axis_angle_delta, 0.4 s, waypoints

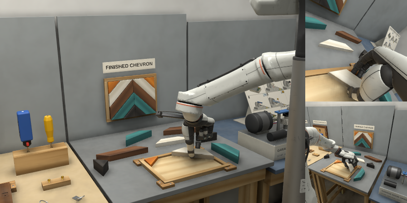R 503 249 35, 14 -7 -99, 90 -40 16, 37, tips 22 37 176, 34 95 178, 8 95 177, -15 60 79, -31 59 72. Base. Camera -673 541 533, 96 -11 -24, -12 -99 -3

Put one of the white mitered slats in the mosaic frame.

position: 0.3 -0.2 -0.1; rotation: -0.10 0.71 -0.70 0.1; gripper: 3.6; thumb: 0.0 0.0 0.0; index: 0.0 0.0 0.0; middle: 0.0 0.0 0.0; ring: 0.0 0.0 0.0; little: 0.1 0.0 0.0
base: 0.0 0.0 0.0
